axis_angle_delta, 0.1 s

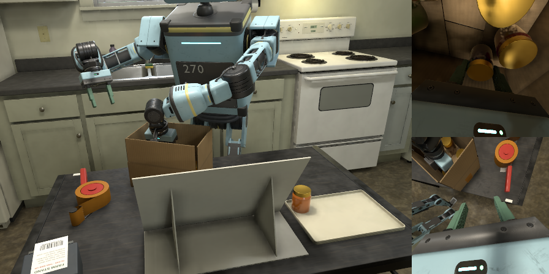R 427 -308 1023, 27 37 -89, 82 -58 1, 60. L 415 -65 817, -26 0 -97, 0 -100 0, 54. Base. Camera 1418 447 1362, -87 -30 -39, -31 95 -3

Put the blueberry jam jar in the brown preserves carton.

right position: 0.0 0.0 0.0
left gripper: 6.9
